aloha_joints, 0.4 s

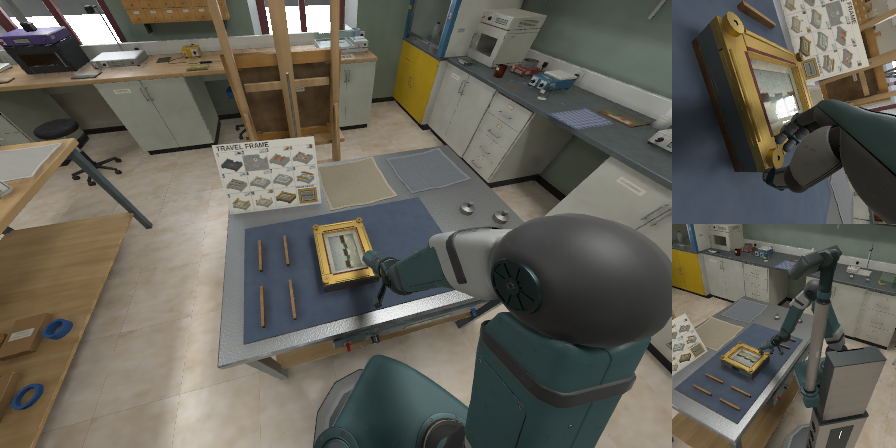R joints -46 22 139 -23 -32, 373 316 93, 34 -11 -93, 32 95 1, 35, tips 15 22 125, 23 73 125, 6 71 125. Torso joints 690. Base. Head 36 51. Camera 2 218 776, 51 37 -78, 59 -81 0
[-0.802, 0.386, 2.419, -0.401, -0.561, 0.36, 0.015, 0.022, 0.125, 0.023, 0.073, 0.125, 0.006, 0.071, 0.125, 0.690, 0.000, 0.000, 0.000, 0.627, 0.891]

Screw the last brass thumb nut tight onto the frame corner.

[-0.805, 0.387, 2.418, -0.398, -0.582, 0.28, 0.015, 0.027, 0.125, 0.024, 0.073, 0.125, 0.006, 0.065, 0.125, 0.690, 0.000, 0.000, 0.000, 0.629, 0.891]
